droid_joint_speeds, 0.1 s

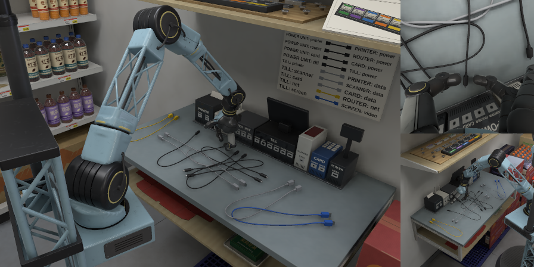R joints -36 40 -22 100 38 42 -92, 708 290 24, 4 20 -98, 12 97 20, 23, tips 0 -24 158, 30 125 157, 0 22 160, -30 125 157. Torso joints 456. Base. Camera -126 -818 851, 47 73 -49, 85 -53 2

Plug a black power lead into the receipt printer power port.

[-0.07, -0.10, -0.02, -0.06, -0.13, 0.14, 0.06, 0.85, 0.000, 0.000, 0.000, 0.000, 0.000, 0.000, 0.000, 0.000, 0.000, 0.000, 0.000, 0.000, 0.000, 0.000, 0.000, 0.00]
